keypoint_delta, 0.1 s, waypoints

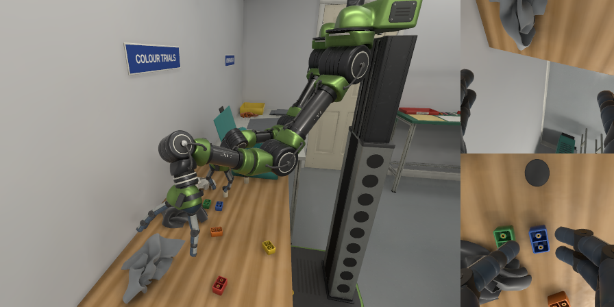R -47 542 917, 0 100 0, 98 0 -20, 38, tips 0 -28 146, 12 27 147, -12 27 147. L -162 436 484, -40 88 -26, 91 33 -26, 126, tips 0 75 145, 12 -74 147, -12 -74 147. Base. Camera 1494, 0 38 92, 100 0 0

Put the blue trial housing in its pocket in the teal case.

R500528482496499500504499497t500499500i500501500m500501500 L500500500500500500500499500 B500500500
